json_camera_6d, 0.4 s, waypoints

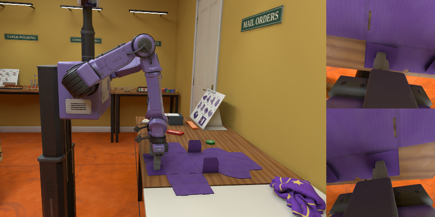R -28 267 1148, -4 97 26, 15 26 -95, 0. L -56 234 1317, -3 99 13, 17 13 -98, 0. Base. Camera 1306, 4 -98 -19
{"right": {"position": [-0.028, 0.267, 1.148], "rotation": [0.987, 0.000, 0.158, 0.153, 0.261, -0.953], "gripper": 0.000}, "left": {"position": [-0.056, 0.234, 1.317], "rotation": [0.986, 0.008, 0.168, 0.166, 0.135, -0.977], "gripper": 0.000}, "base": [0.000, 0.000, 0.000]}

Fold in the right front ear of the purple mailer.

{"right": {"position": [-0.021, 0.211, 1.109], "rotation": [0.906, -0.044, 0.420, 0.414, 0.290, -0.863], "gripper": 0.000}, "left": {"position": [-0.056, 0.168, 1.328], "rotation": [0.991, 0.063, -0.117, -0.122, 0.088, -0.989], "gripper": 0.000}, "base": [0.000, 0.000, 0.001]}
